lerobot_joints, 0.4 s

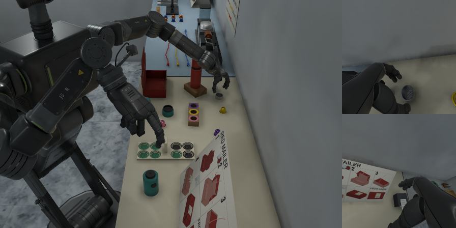R joints 89 29 -53 101 59 -110 55, 496 -122 1257, 0 0 -100, 100 0 0, 96, tips 15 -12 123, 24 105 124, 6 106 125, -10 40 66, -22 39 59. L joints 6 83 -36 71 50 -44 81, 327 736 864, 0 -1 -100, -35 -94 1, 60, tips 15 -9 124, 24 -84 126, 6 -84 125, -10 -41 66, -22 -39 60. Torso joints 381. Base. Camera 890 -576 1778, -44 66 -61, 83 56 0
{"right_j1.pos": 89.3, "right_j2.pos": 28.8, "right_j3.pos": -52.6, "right_j4.pos": 100.7, "right_j5.pos": 59.3, "right_j6.pos": -110.0, "right_j7.pos": 55.5, "right_grip.pos": 100, "right_thumb_x.pos": 15.1, "right_thumb_y.pos": -12.3, "right_thumb_z.pos": 123.0, "right_index_x.pos": 23.8, "right_index_y.pos": 105.4, "right_index_z.pos": 124.3, "right_middle_x.pos": 6.2, "right_middle_y.pos": 106.3, "right_middle_z.pos": 125.3, "right_ring_x.pos": -9.8, "right_ring_y.pos": 40.0, "right_ring_z.pos": 66.1, "right_little_x.pos": -21.6, "right_little_y.pos": 38.7, "right_little_z.pos": 59.4, "left_j1.pos": 6.1, "left_j2.pos": 83.4, "left_j3.pos": -36.3, "left_j4.pos": 71.4, "left_j5.pos": 50.2, "left_j6.pos": -43.5, "left_j7.pos": 80.6, "left_grip.pos": 63, "left_thumb_x.pos": 15.1, "left_thumb_y.pos": -9.1, "left_thumb_z.pos": 124.4, "left_index_x.pos": 23.7, "left_index_y.pos": -84.2, "left_index_z.pos": 125.6, "left_middle_x.pos": 5.9, "left_middle_y.pos": -84.1, "left_middle_z.pos": 125.3, "left_ring_x.pos": -9.9, "left_ring_y.pos": -40.5, "left_ring_z.pos": 65.7, "left_little_x.pos": -21.6, "left_little_y.pos": -38.6, "left_little_z.pos": 59.8, "t1.pos": 381.3, "forward.pos": 0.0, "left.pos": 0.0, "turn_left.pos": 0.0}

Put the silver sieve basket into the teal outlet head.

{"right_j1.pos": 89.3, "right_j2.pos": 28.9, "right_j3.pos": -52.6, "right_j4.pos": 100.7, "right_j5.pos": 59.3, "right_j6.pos": -110.0, "right_j7.pos": 55.5, "right_grip.pos": 100, "right_thumb_x.pos": 14.9, "right_thumb_y.pos": -12.0, "right_thumb_z.pos": 123.1, "right_index_x.pos": 23.1, "right_index_y.pos": 105.6, "right_index_z.pos": 124.3, "right_middle_x.pos": 5.9, "right_middle_y.pos": 106.3, "right_middle_z.pos": 125.3, "right_ring_x.pos": -9.8, "right_ring_y.pos": 40.1, "right_ring_z.pos": 66.0, "right_little_x.pos": -21.5, "right_little_y.pos": 38.6, "right_little_z.pos": 59.3, "left_j1.pos": 7.0, "left_j2.pos": 80.7, "left_j3.pos": -36.3, "left_j4.pos": 69.0, "left_j5.pos": 48.2, "left_j6.pos": -43.8, "left_j7.pos": 80.0, "left_grip.pos": 62, "left_thumb_x.pos": 15.0, "left_thumb_y.pos": -9.3, "left_thumb_z.pos": 124.4, "left_index_x.pos": 24.2, "left_index_y.pos": -84.3, "left_index_z.pos": 125.6, "left_middle_x.pos": 5.9, "left_middle_y.pos": -84.0, "left_middle_z.pos": 125.3, "left_ring_x.pos": -9.9, "left_ring_y.pos": -40.6, "left_ring_z.pos": 65.1, "left_little_x.pos": -21.4, "left_little_y.pos": -38.6, "left_little_z.pos": 59.9, "t1.pos": 381.3, "forward.pos": 0.0, "left.pos": 0.0, "turn_left.pos": 0.0}
